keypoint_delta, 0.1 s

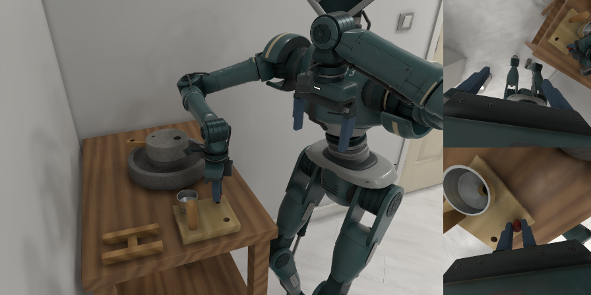R -29 612 809, 0 100 0, 18 0 98, 19. L 196 334 642, 0 100 0, -58 0 82, 110. Base. Camera 666, -1 49 87, 100 3 0

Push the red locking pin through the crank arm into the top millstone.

R500489500503500518497500482 B500500500
